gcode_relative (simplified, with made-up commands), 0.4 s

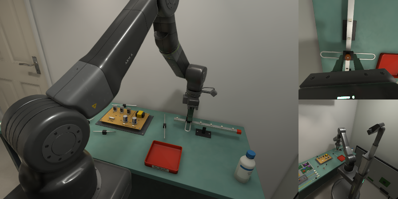R 601 -255 84, 0 0 -100, -99 -15 0, 30. Base. Camera -127 -263 549, 84 26 -47, 30 -95 3

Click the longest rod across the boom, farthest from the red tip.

G91 G1 X0.4 Y0.7 Z7.5 A0.1 B0.1 C1.5 S29.8
